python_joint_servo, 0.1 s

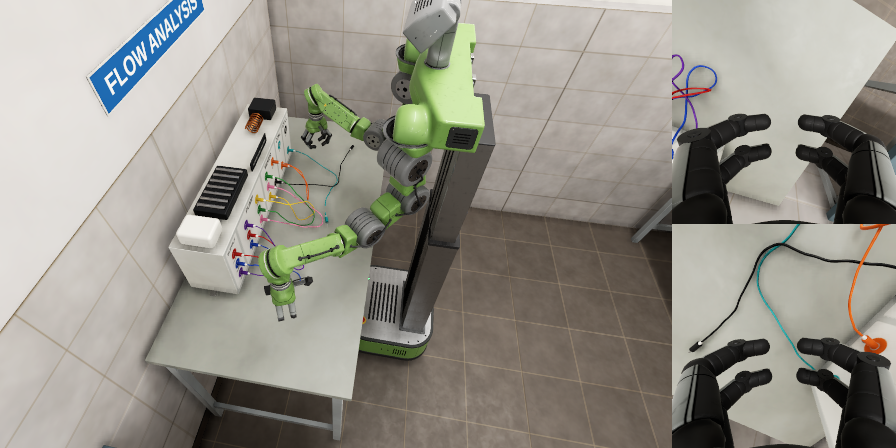R joints 21 -13 56 68 123 144 64, 455 -339 144, 0 1 -100, 79 62 0, 26, tips 18 -21 131, 18 21 130, -18 21 131, -18 -21 130. L joints 46 -15 76 50 124 144 11, 374 497 193, 0 -1 -100, -40 92 -1, 26, tips 18 21 131, 18 -21 130, -18 -21 131, -18 21 131. Torso joints 848. Base. Camera 125 1012 1284, 11 -62 -78, -98 -18 0
right.servo_j([0.368, -0.230, 0.972, 1.193, 2.151, 2.518, 1.114])
right.gripper.move(0.026)
right.move_thumb(0.018, -0.021, 0.131)
right.move_index(0.018, 0.021, 0.130)
right.move_middle(-0.018, 0.021, 0.131)
right.move_ring(-0.018, -0.021, 0.130)
left.servo_j([0.800, -0.266, 1.333, 0.865, 2.158, 2.508, 0.191])
left.gripper.move(0.026)
left.move_thumb(0.018, 0.021, 0.131)
left.move_index(0.018, -0.021, 0.130)
left.move_middle(-0.018, -0.021, 0.131)
left.move_ring(-0.018, 0.021, 0.131)
torso.move(0.848)
base.move(0.000, 0.000, 0.000)

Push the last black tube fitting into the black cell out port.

right.servo_j([0.503, -0.197, 0.877, 1.233, 2.185, 2.462, 1.262])
right.move_index(0.018, 0.022, 0.130)
left.servo_j([0.799, -0.264, 1.331, 0.864, 2.157, 2.507, 0.192])
